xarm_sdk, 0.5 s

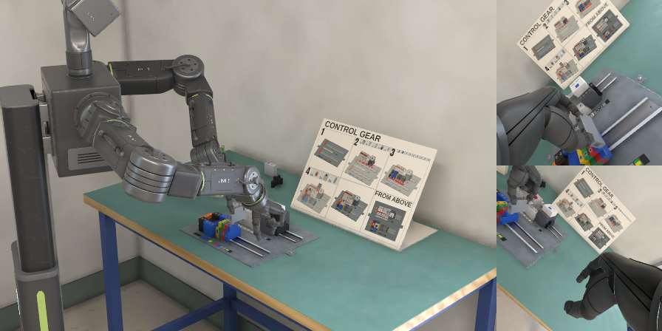R 431 -331 150, 0 1 -100, 90 43 0, 21, tips 12 16 104, 12 62 105, 5 37 62, -9 34 56, -18 33 50. L 449 -65 106, 0 1 -100, -93 -37 -1, 16, tips 12 -19 104, 12 -58 105, 6 -38 53, -9 -35 47, -18 -35 43. Base. Camera -184 -1916 973, 32 88 -35, 94 -34 -1
right.set_servo_cartesian([430.7, -330.7, 149.7, 179.8, -0.4, 115.6])
right.set_gripper_position(220)
right.move_thumb(12.3, 16.0, 104.2)
right.move_index(12.5, 62.4, 104.9)
right.move_middle(5.3, 36.5, 62.3)
right.move_ring(-8.6, 33.5, 55.8)
right.move_little(-17.7, 32.8, 50.0)
left.set_servo_cartesian([449.0, -65.3, 106.3, -179.6, 0.3, -68.5])
left.set_gripper_position(170)
left.move_thumb(12.3, -19.2, 104.4)
left.move_index(12.2, -58.3, 105.1)
left.move_middle(5.5, -37.6, 52.5)
left.move_ring(-8.7, -35.4, 47.5)
left.move_little(-18.1, -34.9, 43.1)
base.move(0.0, 0.0, 0.0)

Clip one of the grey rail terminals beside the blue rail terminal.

right.set_servo_cartesian([430.8, -329.7, 149.6, 179.8, -0.5, 115.6])
right.set_gripper_position(221)
right.move_thumb(12.4, 15.9, 104.2)
right.move_index(12.4, 62.2, 104.9)
right.move_middle(5.2, 36.6, 62.5)
right.move_ring(-8.6, 33.5, 55.7)
right.move_little(-17.4, 32.9, 50.1)
left.set_servo_cartesian([448.0, -71.6, 59.7, -179.6, -0.2, -67.6])
left.set_gripper_position(7)
left.move_thumb(13.7, -35.9, 99.9)
left.move_index(14.7, -42.3, 100.4)
left.move_middle(5.5, -37.6, 52.9)
left.move_ring(-8.4, -35.2, 47.7)
left.move_little(-17.7, -34.6, 43.4)
base.move(-0.1, 0.0, 0.0)
